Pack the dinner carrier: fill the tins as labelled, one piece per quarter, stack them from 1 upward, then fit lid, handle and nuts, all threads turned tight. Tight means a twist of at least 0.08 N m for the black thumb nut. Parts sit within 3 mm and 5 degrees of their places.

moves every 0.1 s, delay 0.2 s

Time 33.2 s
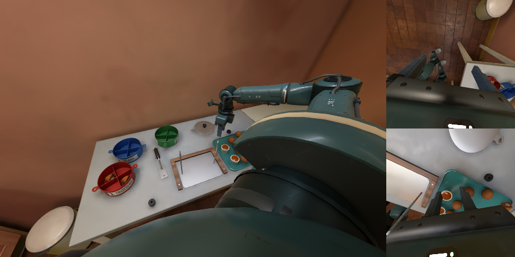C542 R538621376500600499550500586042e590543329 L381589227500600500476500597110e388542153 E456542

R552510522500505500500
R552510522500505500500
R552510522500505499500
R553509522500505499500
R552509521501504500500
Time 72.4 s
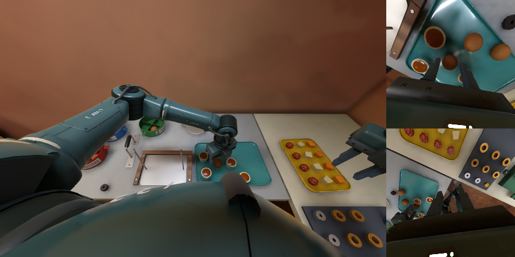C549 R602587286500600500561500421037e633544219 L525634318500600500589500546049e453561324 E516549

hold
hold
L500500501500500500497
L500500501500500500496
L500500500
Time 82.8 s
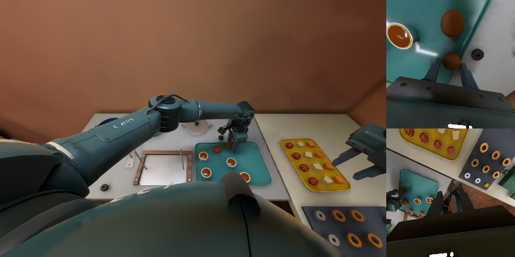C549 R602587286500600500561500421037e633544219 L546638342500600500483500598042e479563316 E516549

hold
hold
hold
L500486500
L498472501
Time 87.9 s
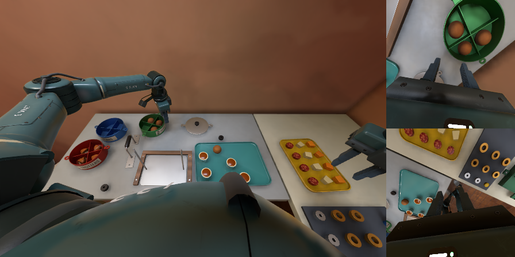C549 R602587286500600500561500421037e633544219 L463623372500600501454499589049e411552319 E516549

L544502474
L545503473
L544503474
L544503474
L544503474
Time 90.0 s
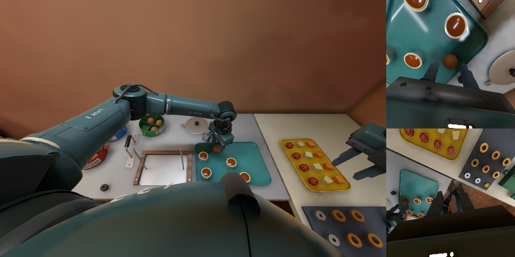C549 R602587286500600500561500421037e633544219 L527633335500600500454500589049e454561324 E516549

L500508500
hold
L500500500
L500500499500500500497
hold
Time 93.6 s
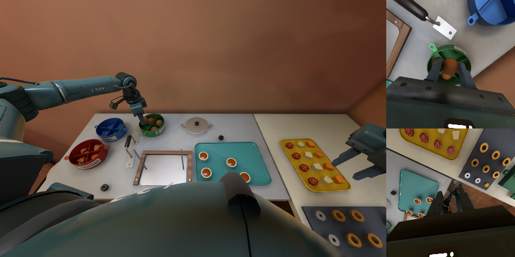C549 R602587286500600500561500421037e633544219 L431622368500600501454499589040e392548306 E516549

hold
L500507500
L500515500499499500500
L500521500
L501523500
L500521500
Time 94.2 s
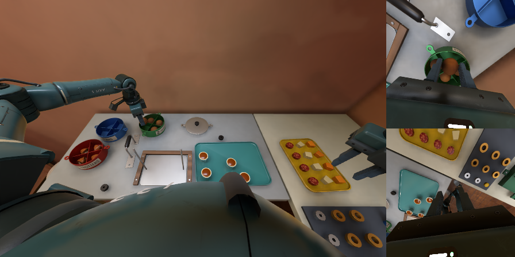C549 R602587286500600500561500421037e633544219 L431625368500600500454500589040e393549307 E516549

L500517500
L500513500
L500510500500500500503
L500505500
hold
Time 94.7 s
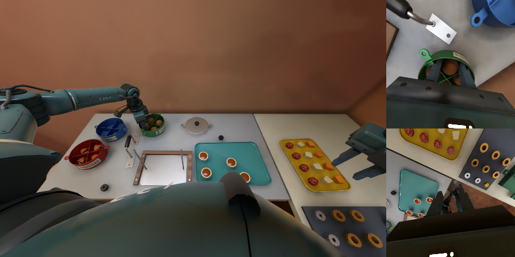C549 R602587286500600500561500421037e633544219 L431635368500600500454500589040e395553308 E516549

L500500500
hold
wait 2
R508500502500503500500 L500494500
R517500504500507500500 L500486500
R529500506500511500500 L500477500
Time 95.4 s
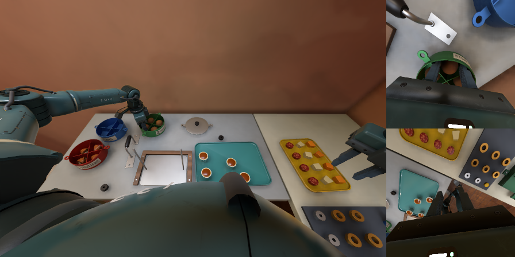C549 R602587286500600500561500421037e633544219 L431637368500600500454500589043e395554308 E516549

R537500508500515500500 L502473499500500500507
R541500509500517500500 L513473494e497486500
R541500509500516499500 L527478488500499500500e501489503
R533500507500513499500 L539485482
R523500505500509500500 L545492478500499500500
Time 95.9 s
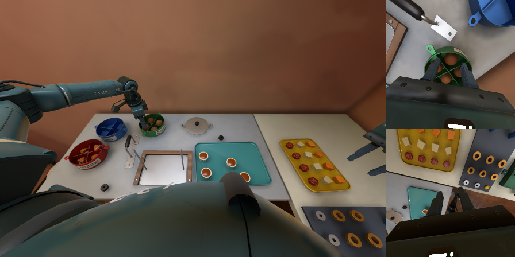C549 R618587290499600500542500409037e633544217 L433625367500600500454500589050e393549307 E516549

R511500503 L547496477500499500500
R503500501 L547496478500499500500
L548496478500499500500
L548495477
L548495477499499500500
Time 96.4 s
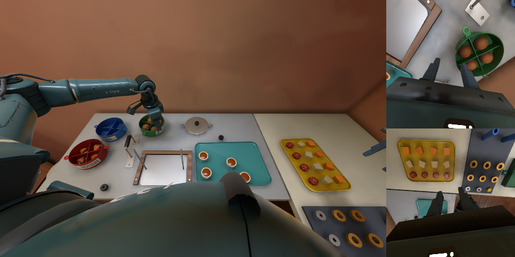C549 R628586292499600500529500404037e633544218 L456620356500600501452499588050e398548312 E516549

L548496478
L548496478500498500500e532500516
L548496477e534499515
L548496478500499499500e535501513
L548498478e540503512
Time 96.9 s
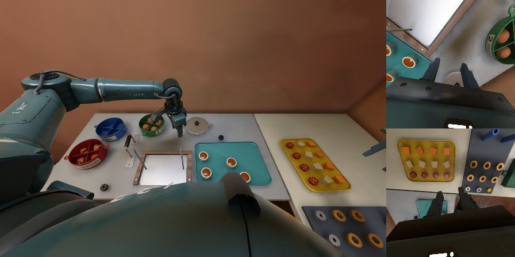C549 R628587292500600500530500404037e633544218 L483617344500600500450499587050e413549320 E516549

L548501478500499500500
L547505478500499500500
L547509478500499499500
L546513478500499499500
L546515478500499500500
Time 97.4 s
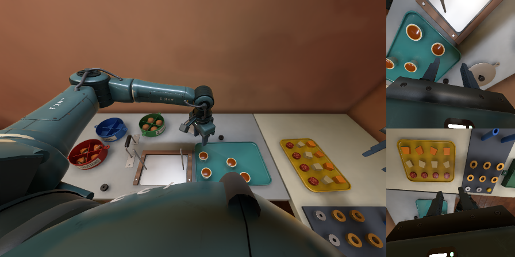C549 R628587292500600500530500405037e633544218 L508617333500600500448499586050e435551326 E516549

L546515478500499500500
L545515479
L543516480500499499500
L529519486
L516520493500499499500
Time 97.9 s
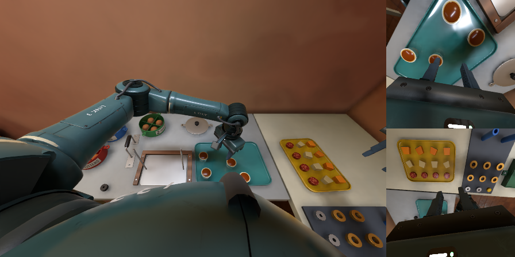C549 R628587292500600500530500405037e633544218 L534625321500600500447500585050e460558324 E516549

L506513498
hold
hold
hold
L500508500
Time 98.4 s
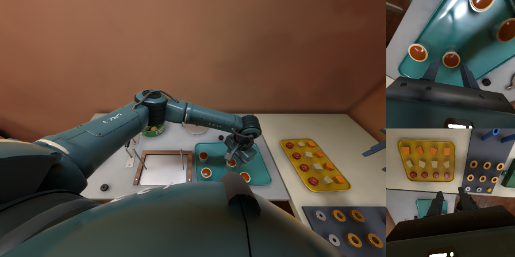C549 R628587292500600500530500405037e633544218 L542632317501600500446500584050e469562321 E516549

L500515500501500501497
L500512500
hold
L500500500500500500497
hold
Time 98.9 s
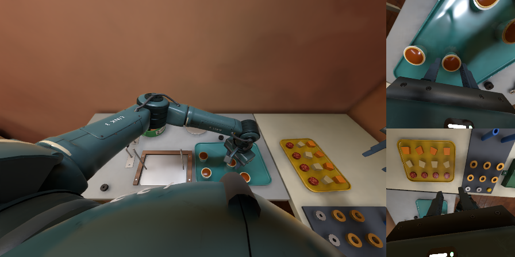C549 R628587292500600500530500405037e633544218 L542637317500600501446499584047e470564320 E516549

L500500500500500500497
hold
hold
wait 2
L499486500
L497472501
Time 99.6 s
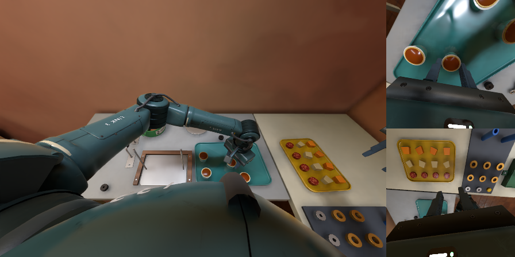C549 R628587292500600500530500405037e633544218 L542637317500600501446499584042e470564320 E516549

L486467506500499500500
L472472510
L460478516500499500500
L453484518500499500500
L450487519499499500500
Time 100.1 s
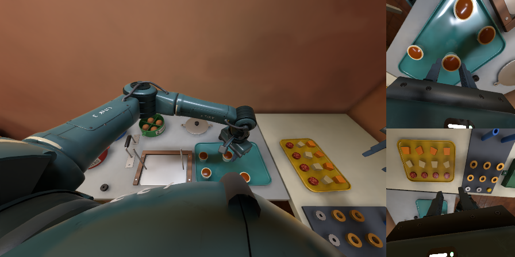C549 R628587292500600500530500405037e633544218 L534623320500600501445499583042e462558324 E516549

L449488520499499500500
L449491520500499500500
L448494520500499501500
L449496519500499501500
L449497519500499500500e454492488
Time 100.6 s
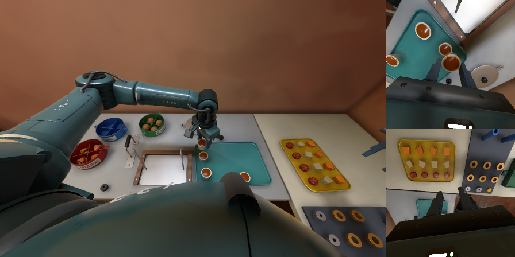C549 R628587292500600500530500405037e633544218 L507617330501600501443500582042e435552326 E516549

L449498520500499500500e457490486
L448498520
L448498520500499501500
L448497520499498501500
L449498520
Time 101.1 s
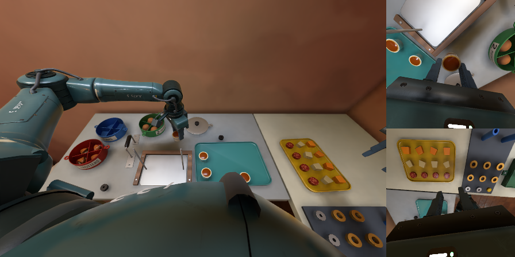C549 R628587292500600500530500405037e633544218 L479616341500600501442499581042e410548319 E516549

L448498520500499500500
L448498520500499500500
L448497520500498500500
L449498520
L448498520
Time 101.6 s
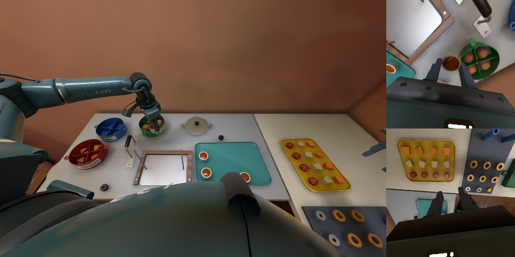C549 R628587292500600500530500405037e633544218 L451614351500600500440500580042e393546308 E516549

L448499520500499501500
L449501520e491495490
L448505520501499500500
L449508520501499500500
L449512519500498501500
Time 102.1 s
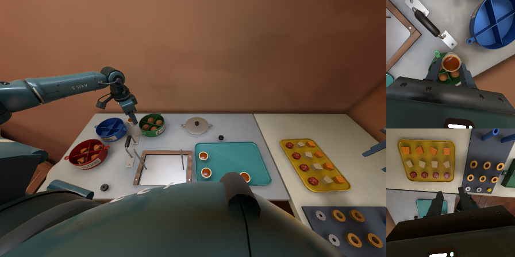C549 R628587292500600500530500405037e633544218 L423614362500600500438500579042e385545299 E516549

L452512519
L461510516
L472507511
L485504506500499500500
hold
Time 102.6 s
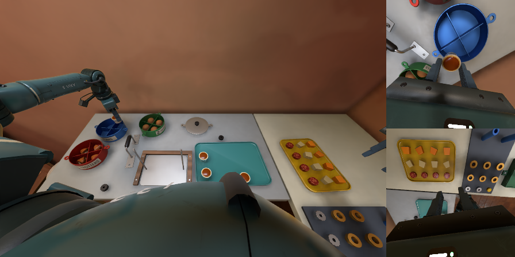C549 R628587292500600500530500405037e633544218 L398620371500600500437500577042e385546299 E516549

hold
hold
L499508499501501500500
L499516498
L499522498
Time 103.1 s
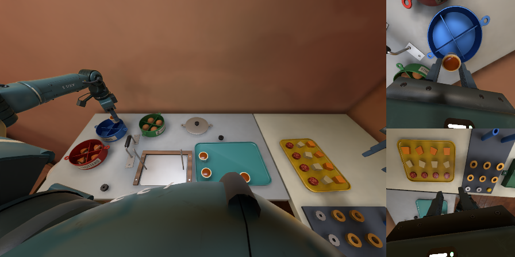C549 R628587292500600500530500405037e633544218 L396621372500600500436500577042e386547300 E516549

L500523499
L500521500
L500517500
L501513500
L500510500500500500503
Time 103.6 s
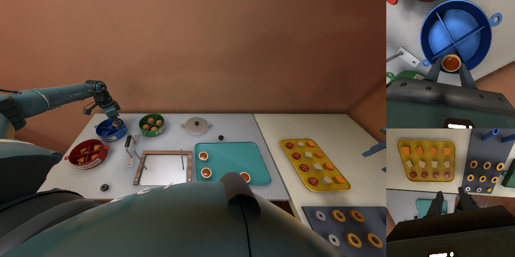C549 R628587292500600500530500405037e633544218 L396632371500600501437500578042e387551301 E516549

L500506500
hold
hold
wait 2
L500494500
L500488500
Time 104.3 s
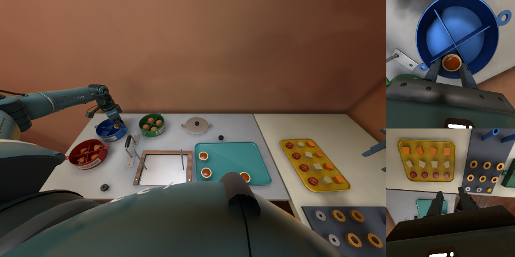C549 R628587292500600500530500405037e633544218 L396636371500600501437499578045e388553302 E516549

L500479500
L502474499500500500506
L514473494
L529475486
L541481480e493488494
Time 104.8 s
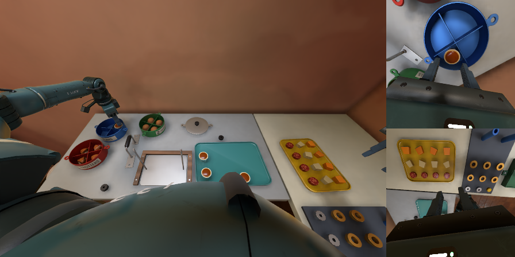C549 R628587292500600500530500405037e633544218 L397626371500600501437499578051e386549300 E516549

L548488477e496492496
L551493475
L552496474499500500500
L552497475
L552498475
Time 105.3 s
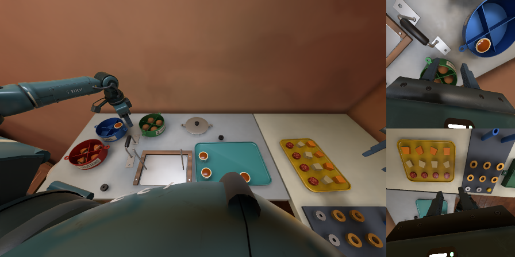C549 R628587292500600500530500405037e633544218 L420618360500600501437499578051e383545296 E516549

L551499475
L552499475e515500517
L553498475
L552498476
L551498475
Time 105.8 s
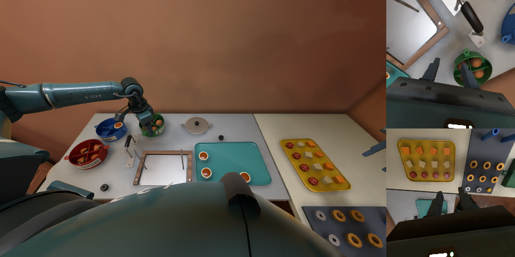C549 R628587292500600500530500405037e633544218 L449617347500600501437499578051e388546303 E516549

L551498475
L552499475
L552500475
L552500475e541504522
L551500476e544503520
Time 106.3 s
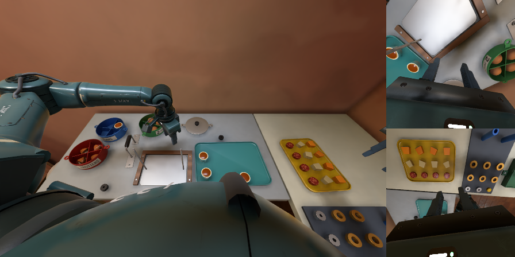C549 R628587292500600500530500405037e633544218 L477616333500600501437499578051e403549315 E516549

L552500476e550503518
L552500475e551507514
L551500476e551507510
L551503476
L552507475
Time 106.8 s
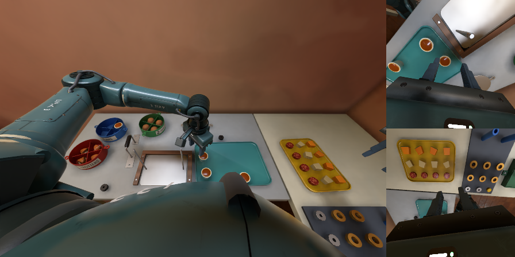C549 R628587292500600500530500405037e633544218 L507616319500600501437499578051e433552326 E516549

L551510475
L550514476
L549516477
L549517477
L546518478
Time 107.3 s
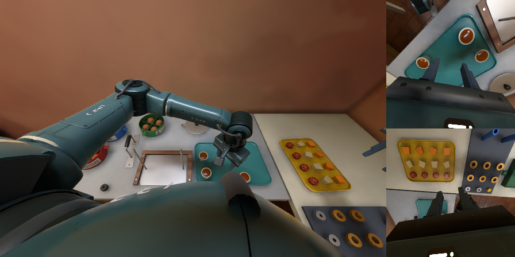C549 R628587292500600500530500405037e633544218 L532622307499600500437499578051e457557325 E516549

L533521484
L519522491
L507514497
hold
hold
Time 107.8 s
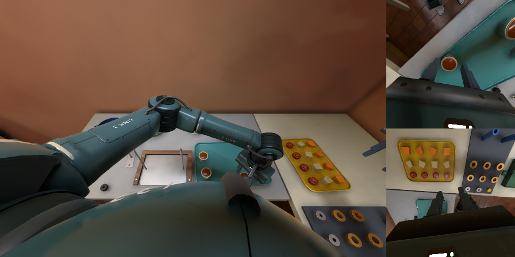C549 R628587292500600500530500405037e633544218 L550632299499600500437499578051e478563316 E516549

hold
hold
L500500501
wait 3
L500509500
L501516500500499500497
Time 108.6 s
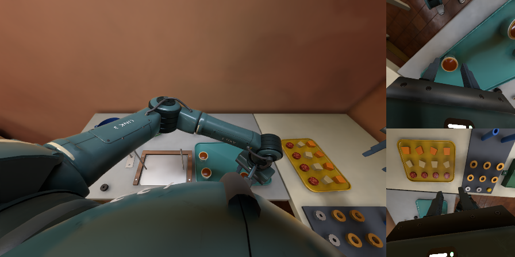C549 R628587292500600500530500405037e633544218 L550632299500600500437500578051e478564316 E516549

L501512499
L500503500500500499497
hold
L500500500500500500497
hold
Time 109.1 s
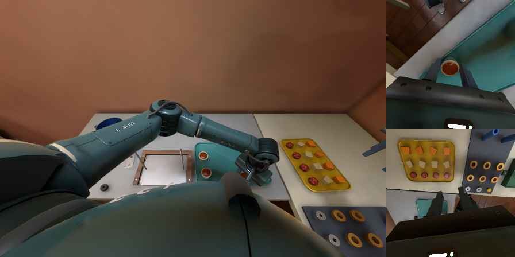C549 R628587292500600500530500405037e633544218 L550637299501600500436500577045e479566315 E516549

L500500500500500500497
hold
hold
L500500500500500500496
L500500500500500500509
hold
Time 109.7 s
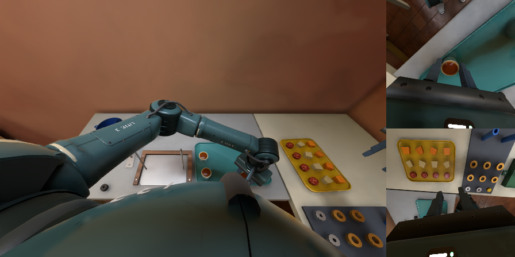C549 R628587292500600500530500405037e633544218 L550637299501600500436500577042e478566315 E516549

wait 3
L500486500
L498471501
L489463504500500500509
L477462508
L466464512
L459467514
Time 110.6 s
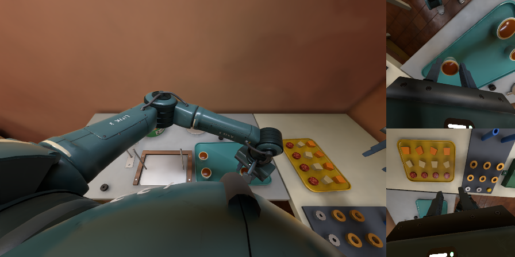C549 R628587292500600500530500405037e633544218 L547625300501600501436500577042e476561318 E516549

L456469516
L455469516
L455468515
L456468515
L456470516
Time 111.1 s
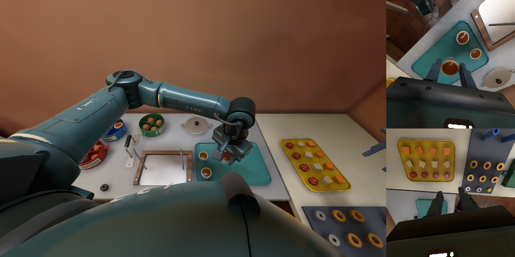C549 R628587292500600500530500405037e633544218 L522605308501600501436500577042e449549327 E516549

L454472516500500501500
L452476517
L450482518
L448491518
L448499518
